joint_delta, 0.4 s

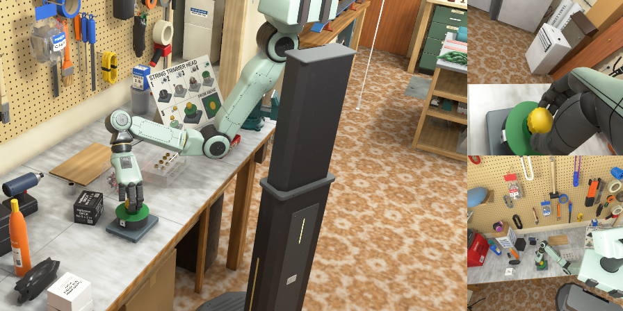R joints -71 22 91 40 -110 -79, 126 499 109, 0 0 -100, -96 26 0, 43, tips 19 24 148, 31 86 150, 8 86 150, -14 48 80. Torso joints 840. Base. Camera -1136 1157 1128, 66 -56 -50, -60 -80 10

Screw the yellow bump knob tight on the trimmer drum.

R490399650406655799482t502518496i499491498m500492497r500500495 B500500500
